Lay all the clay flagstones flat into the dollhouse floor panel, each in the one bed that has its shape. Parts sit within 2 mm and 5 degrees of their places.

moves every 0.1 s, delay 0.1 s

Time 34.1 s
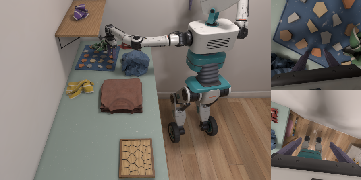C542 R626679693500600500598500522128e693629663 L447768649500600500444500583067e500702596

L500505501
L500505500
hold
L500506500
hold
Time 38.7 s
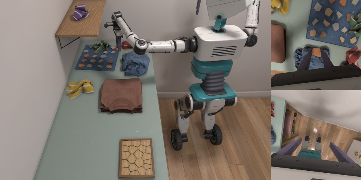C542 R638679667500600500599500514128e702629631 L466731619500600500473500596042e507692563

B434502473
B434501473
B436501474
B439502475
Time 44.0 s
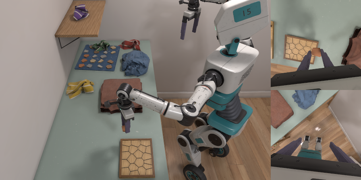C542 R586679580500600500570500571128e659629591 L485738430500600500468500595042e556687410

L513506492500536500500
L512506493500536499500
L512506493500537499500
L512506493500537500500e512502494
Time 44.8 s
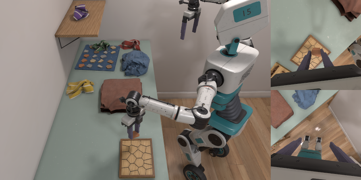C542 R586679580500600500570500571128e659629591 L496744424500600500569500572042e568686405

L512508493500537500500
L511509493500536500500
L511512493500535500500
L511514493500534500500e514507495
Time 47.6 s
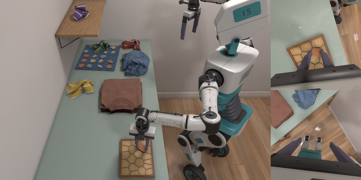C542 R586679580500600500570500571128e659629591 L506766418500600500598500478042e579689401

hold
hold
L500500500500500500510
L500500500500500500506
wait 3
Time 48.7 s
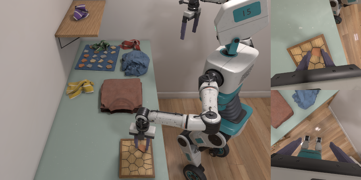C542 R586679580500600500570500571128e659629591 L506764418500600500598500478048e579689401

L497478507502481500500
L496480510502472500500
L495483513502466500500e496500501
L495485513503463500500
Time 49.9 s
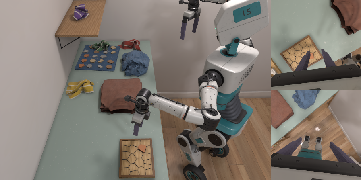C542 R586679580500600500570500571128e658629591 L500744433489599504532500595051e576685402

L495490511501473502500
L495490510500480502500
L496491510500487501500
L497494508501493500500
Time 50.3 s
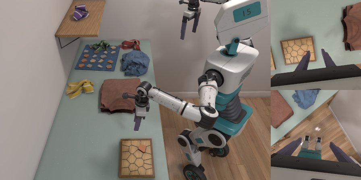C542 R586679580500600500570500571128e658630591 L498739437486599499496500600051e574683403

L499497503501497500500
hold
L500500500
hold
hold
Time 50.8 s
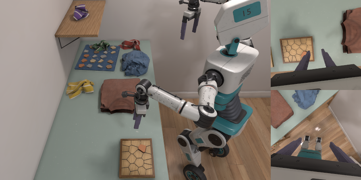C542 R586679580500600500570500571128e658630591 L497738439486599500492499600051e572683404

B501500499
B506500493
B516500481
B528499466
R499501503 L499501503 B539498454
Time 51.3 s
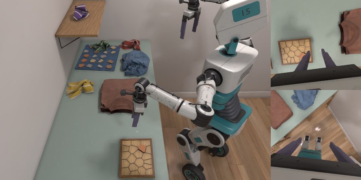C542 R586679583500600500572500570128e658629593 L494738444486599500494499600051e567683408

L499500503 B548498444
L499500502499500500500 B555497435
B559496429
B562496427
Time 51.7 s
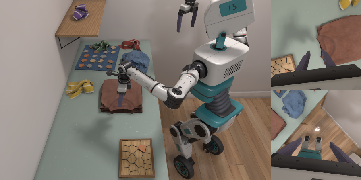C542 R586679608500600500582500557128e659630605 L471738486486599502511499599051e538683438

B562496427
B559496429
R501500500 B555496434
B548497442
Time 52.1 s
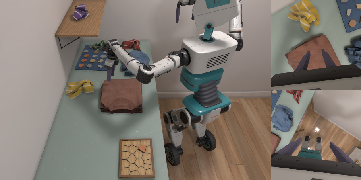C542 R592679641500600500593500537128e663630621 L453738547487599505533500595051e507683485

B540498452
B530499464
R500499498 L500499498 B519499477
R499499498
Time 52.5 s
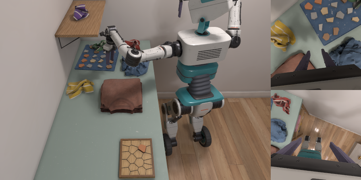C542 R600680661500600500597500523128e667630631 L449738590488599506547500589051e493683520

L500499497
L500500497
hold
hold
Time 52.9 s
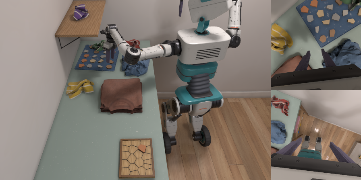C542 R601679662500600500598500521128e668630632 L449738593488599507548500588051e493683523

hold
hold
hold
Le498508500
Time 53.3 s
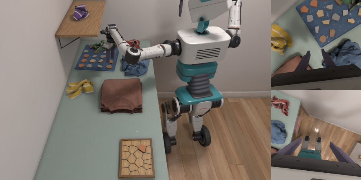C542 R601679663500600500598500521128e668630632 L449738593488599507548500588051e493683523

Le495516502
Le495518502
Le495518503
Le496518502
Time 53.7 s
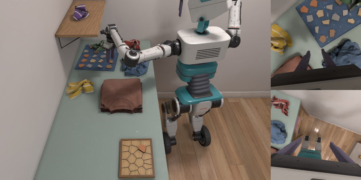C542 R601679663500600500598500521128e668630632 L449738593488599507548499588051e491688523

hold
hold
hold
L501509504
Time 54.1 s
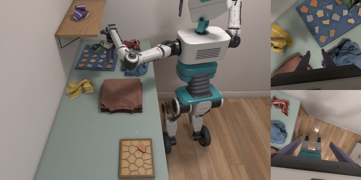C542 R601679663500600500598500521128e668630632 L450738593488599507548499588051e490693524

L500520508
L497531513e495503507
L491537518e491506512
L478537524
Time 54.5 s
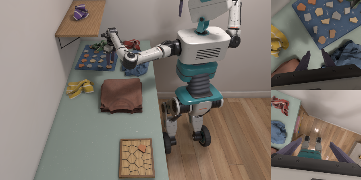C542 R601679663500600500598500521128e668630632 L449748598488599507548500588051e489693525

L464533526
L453522524
L446510522500500501500
L444501518
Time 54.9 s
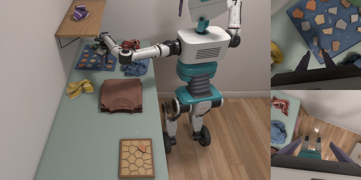C542 R601679663500600500598500521128e668629632 L432760608489599507548500588051e482695538

L446497515
L453496511
L462498508
L474503505
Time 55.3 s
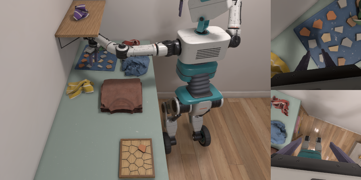C542 R601679663500600500598500521128e668629632 L411760614489599507548500588051e476698559

L485506503
L492504501
hold
hold
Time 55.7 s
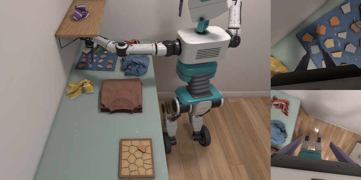C542 R601679663500600500598500521128e668629632 L405762615488599507548500588051e475699568

L500500500
L500500500500500500504
hold
L500500500
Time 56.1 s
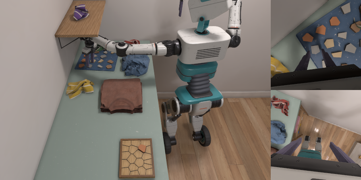C542 R601679663500600500598500521128e668629632 L405762615488599507548500588054e475699568

hold
L500501500
L498506500
L497511500500501500500
L498513500
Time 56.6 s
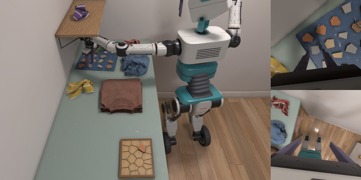C542 R601679663500600500598500521128e668629632 L404763615488599507548500588055e475699569

L499510500500500500460
L499505500500500500460
L500502500500500500460
hold
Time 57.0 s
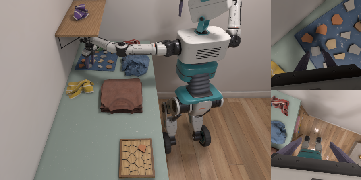C542 R601679663500600500598500521128e668629632 L404767615488599507549500587055e475700570

hold
L500499500500500500460
hold
L500500500
hold
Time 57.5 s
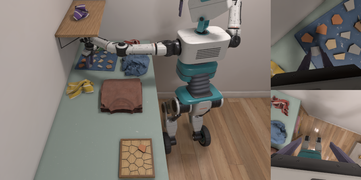C542 R601679663500600500598500521128e668629632 L404767615488599507549500587040e475700569

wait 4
L505492499
L512486496
L525486491
L539490485
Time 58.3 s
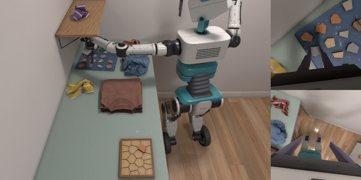C542 R601679663500600500598500521128e668629632 L406764614487599506549500587040e475699565

L548493477e512492443
L552494472
L551492467
L548490463
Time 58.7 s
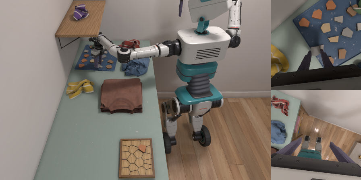C542 R601679663500600500598500521128e668630632 L425760605486599507549501587040e480695541

L543486458
L536483454e533496455
L524479450e534499460
L512476447500501499500e533498467
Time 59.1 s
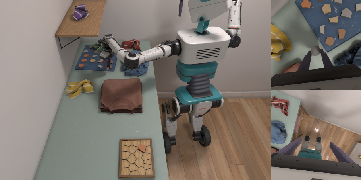C542 R601679663500600500598500521128e668629632 L444754588486599507549501587040e493692520

L496476447e526497477
L481477450e515497488
L467481455e502496499
L458486461e492496507
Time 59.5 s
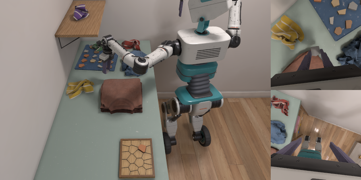C542 R601679663500600500598500521128e668630632 L443744565487599508549499587040e505691509

L452491468e483496515
L451496474e477497521
L456499480
L462500486
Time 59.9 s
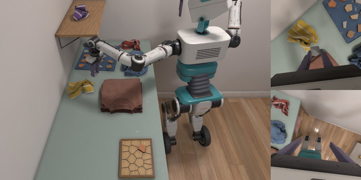C542 R601679663500600500598500521128e668629632 L424739550489599508550499587040e498689515

L471501490
L480501493499500501500
L490501497
hold
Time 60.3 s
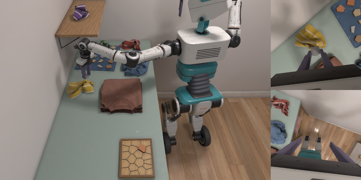C542 R601679663500600500598500521128e668629632 L411740546488599507550499587040e491689524

L499500500
hold
hold
B499500501
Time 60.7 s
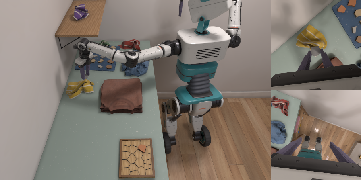C542 R601679663500600500598500521128e668629632 L410740545488599507550500587040e490689524

B493500507
B483500518
B471499532
L501500496 B459498544
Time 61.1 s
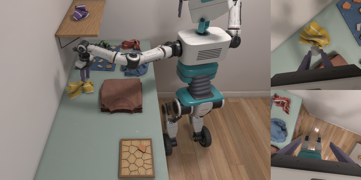C542 R599680658500600500597500525128e667629630 L413740534488599506546501589040e492689518

R500499498 B450498554
B443497561
R499500499 L500500499 B439496566
B436496568
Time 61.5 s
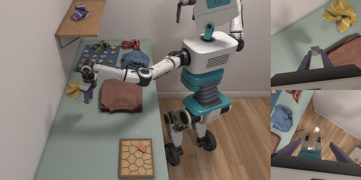C542 R591679632500600500591500541128e663629618 L429740478487599504531500595040e508689479

L501499499 B437496568
B440496566
B445497561
B452498552
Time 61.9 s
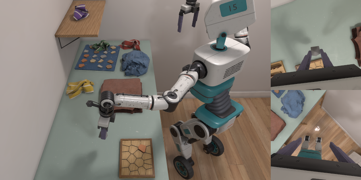C542 R587679600500600500581500559128e660629600 L460740415486599502510500599040e538689433

R500500501 L499500502 B461498542
B472499530
B485499518
R500501502 L498500503
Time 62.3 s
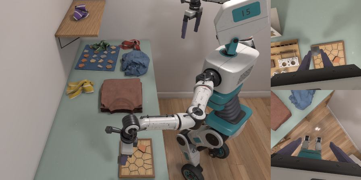C542 R589679582500600500574500568128e661629589 L484740384485599500499499600040e562689407

hold
hold
hold
hold
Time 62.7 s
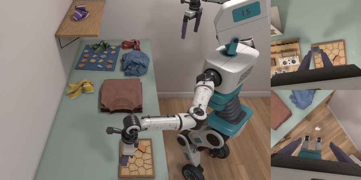C542 R588679582500600500573500568128e661629589 L484740384486599500499500600040e563689406

hold
hold
L502507500
L503516500
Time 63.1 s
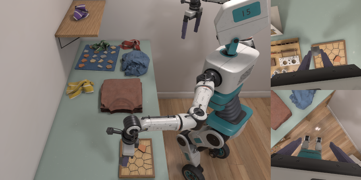C542 R589679582500600500573500568128e661629589 L484740384486599500498500600040e564689406

L504524500
L504529501
L504531500500499500500
L502529500
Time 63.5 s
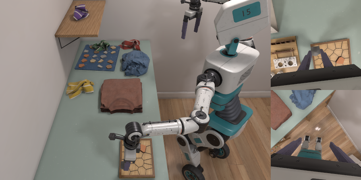C542 R589679582500600500573500568128e661629589 L486751384486599500498500600040e567692404

L501523500
L500517500
L500511500
L500506500
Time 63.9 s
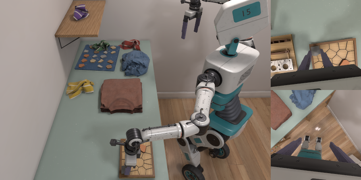C542 R589679582500600500573500568128e661629589 L486761384486599499498500600040e568695404

L500503500
L500502500
hold
hold
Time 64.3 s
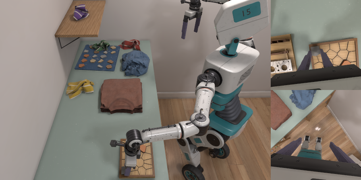C542 R589679582500600500573500568128e661629589 L486762384486599499498500600040e568696404

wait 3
L501501500
L501503501
L500505501
L500505501
L499504500
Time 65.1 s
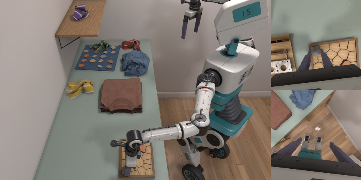C542 R589679582500600500573500568128e661629589 L486764384486599499498500600040e569696404

L500503500
L500502500
hold
hold
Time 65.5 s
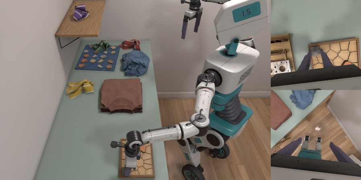C542 R589679582500600500573500568128e661629589 L486765384486599499498500600040e568697404

hold
hold
L500500500500500500510
L500500500500500500505
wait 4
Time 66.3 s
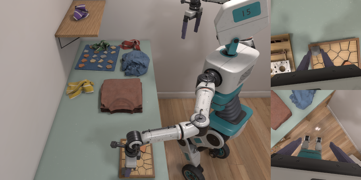C542 R589679582500600500573500568128e661629589 L486765384486599499498500600045e568697404

L500495501
L500486502
L501477510500504499514
L501472523500510498500
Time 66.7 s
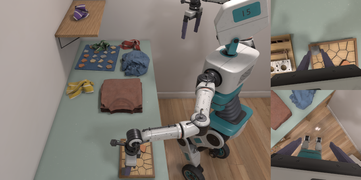C542 R589679582500600500573500568128e661629589 L486761385486599500498500600045e569696404

L500472536500517498500
L500475547500524497500
L500478554500528497500
L500481557500529497500
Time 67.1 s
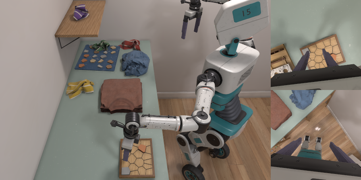C542 R589679582500600500573500568128e661629589 L486749402490599502527500596059e568692404

L501483557499530496500
L500484557498530496500
L500485557498529497500
L500485557499528498500
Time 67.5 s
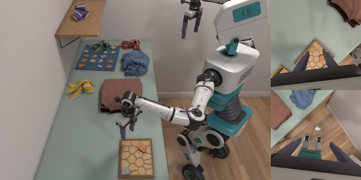C542 R589679582500600500573500568128e661629589 L487741427496600503567501575059e562690407

L500485556499526498500
L500487553498523498500
L500488547499518498500
L500490540500512499500
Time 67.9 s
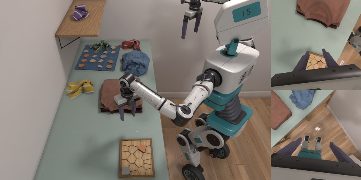C542 R589679582500600500573500568128e661629589 L487735451499600501589500545059e550691413

L500493531500506500500
L499495522500503500500
L499496513
hold
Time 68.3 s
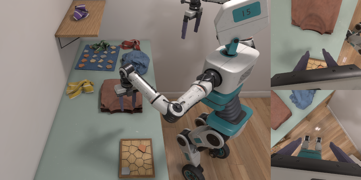C542 R589679582500600500573500568128e661629589 L486732463500600500593500536059e541693420

hold
hold
B503500497
B510500489
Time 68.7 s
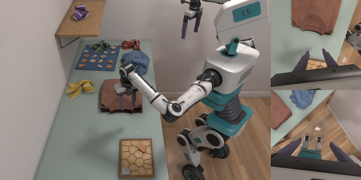C542 R589679582500600500573500568128e661629589 L486732464500600500593500536059e541694421

B521500478
L499501503 B532499466
B542498455
R500501502 B549497446
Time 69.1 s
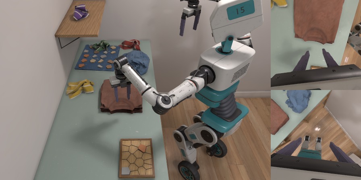C542 R588679594500600500578500562128e661629594 L476732485500600501596500529059e530694433

L500500501 B556497438
R501500501 L500500501 B561496433
B565496429
B566496427
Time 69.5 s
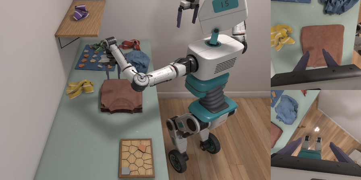C542 R590679624500600500589500546128e662629609 L459732538500600501599500510059e503694475

B565496428
B563496431
L501499500 B559496435
B554496441
